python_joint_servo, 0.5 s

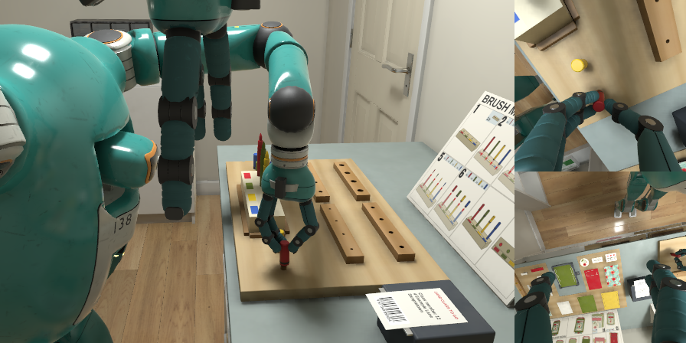R joints 131 104 -74 114 125 -115 -44, 321 -354 373, 0 0 -100, 0 100 0, 126, tips 0 -75 146, 12 74 147, -12 74 147. L joints 105 43 -84 110 -89 78 67, 404 30 74, 0 0 -100, 93 -38 0, 7, tips 0 13 145, 12 -10 146, -12 -12 146. Torso joints 449. Base. Camera 378 -688 493, -3 93 -37, 100 4 1
right.servo_j([2.283, 1.810, -1.288, 1.982, 2.184, -2.008, -0.760])
right.gripper.move(0.126)
right.move_thumb(0.000, -0.075, 0.146)
right.move_index(0.012, 0.074, 0.147)
right.move_middle(-0.012, 0.074, 0.147)
left.servo_j([1.835, 0.759, -1.474, 1.927, -1.545, 1.369, 1.166])
left.gripper.move(0.007)
left.move_thumb(0.000, 0.013, 0.145)
left.move_index(0.012, -0.010, 0.146)
left.move_middle(-0.012, -0.012, 0.146)
torso.move(0.449)
base.move(0.000, 0.000, 0.000)

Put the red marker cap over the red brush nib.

right.servo_j([2.283, 1.810, -1.288, 1.983, 2.184, -2.008, -0.759])
left.servo_j([1.943, 0.887, -1.393, 1.992, -1.385, 1.456, 1.124])
left.gripper.move(0.000)
left.move_thumb(0.000, 0.008, 0.143)
left.move_index(0.012, -0.006, 0.145)
left.move_middle(-0.012, -0.008, 0.144)
